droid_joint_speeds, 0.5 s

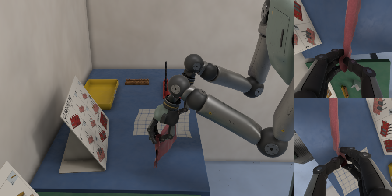R joints 5 6 -26 121 11 -104 35, 487 -96 1020, 32 7 -95, 91 -32 28, 0, tips 0 -5 143, 23 2 144, 0 12 148, -23 1 144. L joints 12 -1 -17 109 -2 -102 1, 554 108 1021, 32 -5 -95, -90 31 -31, 0, tips 0 9 142, 23 -1 144, 0 -8 147, -23 -1 144. Torso joints 905. Base. Camera 518 1167 1699, 6 -90 -43, -100 -6 -2

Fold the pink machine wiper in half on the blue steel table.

[0.03, -0.08, 0.11, -0.34, 0.00, 0.18, -0.12, 1.00, 0.000, 0.000, 0.000, 0.000, 0.000, 0.000, 0.000, 0.000, 0.000, 0.000, 0.000, 0.000, 0.08, -0.05, 0.03, -0.38, 0.00, 0.20, -0.03, 1.00, 0.000, 0.000, 0.000, 0.000, 0.000, 0.000, 0.000, 0.000, 0.000, 0.000, 0.000, 0.000, 0.000, 0.000, 0.000, 0.000]
